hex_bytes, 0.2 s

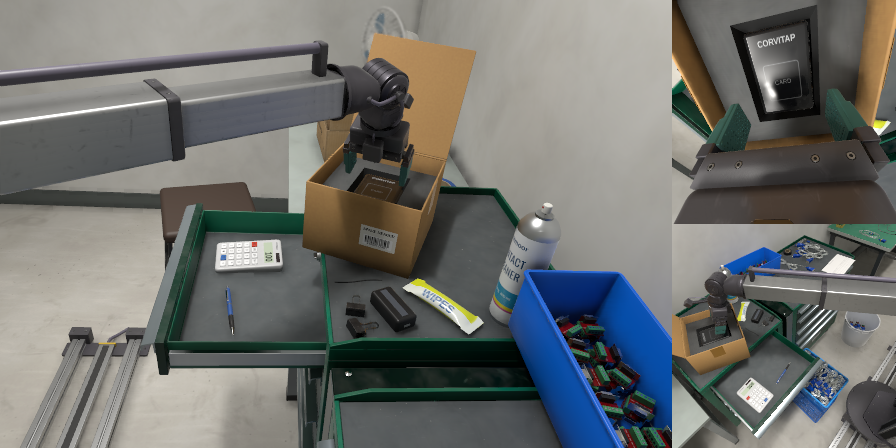R 115 416 847, 10 96 27, 94 0 -34, 94. Camera 690, 5 54 84, 100 -9 0

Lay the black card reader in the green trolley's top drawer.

7B78008F2800800800000
